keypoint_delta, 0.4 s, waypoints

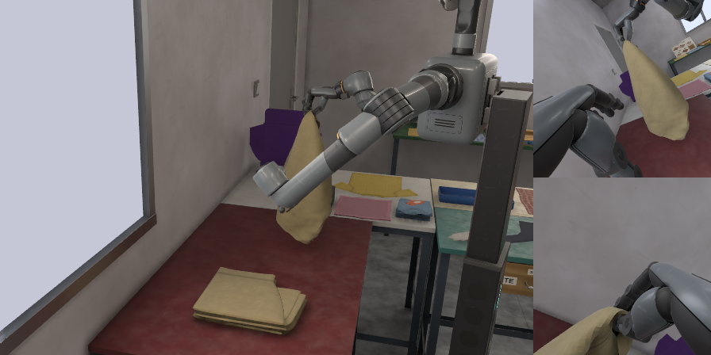R 160 390 1903, -40 89 21, -80 -45 40, 1, tips 15 35 124, 24 51 125, 6 54 126, -13 47 121. L 58 554 1511, 14 85 50, 6 50 -86, 96, tips 17 13 122, 29 -106 123, 6 -107 125, -18 -107 121. Base. Camera 911, 1 32 95, 100 -3 0

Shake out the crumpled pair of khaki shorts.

R509503497510496527522500530t505534485i498479490m500487493r499500500 L500500500
